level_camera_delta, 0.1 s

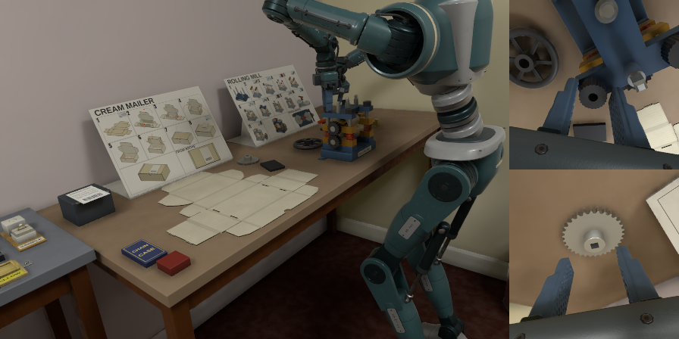R 334 396 1881, -11 91 40, -96 0 -27, 46. L 223 289 1364, 0 100 1, 10 1 -99, 33. Base. Camera 471, -4 34 94, 99 10 0

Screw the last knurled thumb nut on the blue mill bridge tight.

R500500500 L500500500500534500467 B500500500
